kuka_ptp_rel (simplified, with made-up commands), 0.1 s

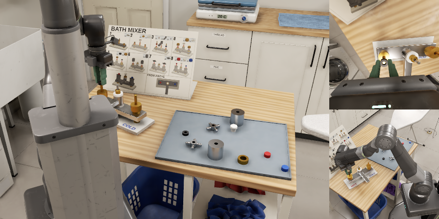R joints 17 43 75 0 62 44, 570 -225 141, 0 0 -100, -88 -48 0, 21. Torso joints 481. Base. Camera -660 67 737, 78 -36 -51, -42 -91 0

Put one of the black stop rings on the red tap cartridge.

PTP_REL {A1 0.00, A2 0.72, A3 0.40, A4 0.00, A5 -1.13, A6 0.00}
GRIP(13.4)
